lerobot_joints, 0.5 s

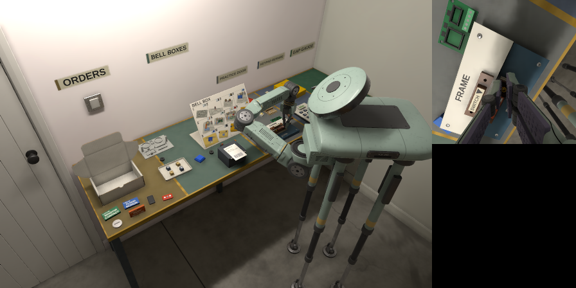R joints 26 108 76 112 68 96 -26, 258 -427 63, 0 0 -100, -90 43 0, 7. Torso joints 581. Base. Camera 525 1126 1221, 8 -75 -65, -100 -9 -2
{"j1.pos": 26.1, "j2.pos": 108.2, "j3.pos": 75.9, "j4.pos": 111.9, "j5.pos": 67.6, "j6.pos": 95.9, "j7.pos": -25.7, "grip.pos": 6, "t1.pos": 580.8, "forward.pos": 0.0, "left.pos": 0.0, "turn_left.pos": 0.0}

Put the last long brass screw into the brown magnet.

{"j1.pos": 26.1, "j2.pos": 108.2, "j3.pos": 75.9, "j4.pos": 111.9, "j5.pos": 67.6, "j6.pos": 95.8, "j7.pos": -25.7, "grip.pos": 18, "t1.pos": 580.8, "forward.pos": -0.2, "left.pos": 0.0, "turn_left.pos": 0.0}
